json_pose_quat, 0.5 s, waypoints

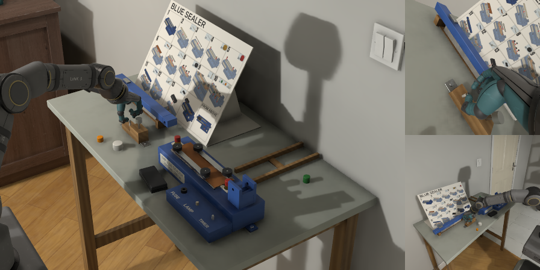R 581 301 33, 0 0 -100, 96 27 0, 7, tips 15 26 91, 15 54 91, 5 37 62. Base. Camera -109 -1179 1018, 45 71 -54, 85 -53 0
{"arm": {"position": [0.581, 0.301, 0.033], "rotation": [0.000, -0.603, -0.797, -0.001], "gripper": 0.007, "thumb": [0.015, 0.026, 0.091], "index": [0.015, 0.054, 0.091], "middle": [0.005, 0.037, 0.062]}, "base": [0.000, 0.000, 0.000]}

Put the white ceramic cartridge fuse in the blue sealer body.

{"arm": {"position": [0.581, 0.302, 0.022], "rotation": [0.000, -0.604, -0.797, -0.001], "gripper": 0.002, "thumb": [0.015, 0.031, 0.091], "index": [0.015, 0.049, 0.091]}}
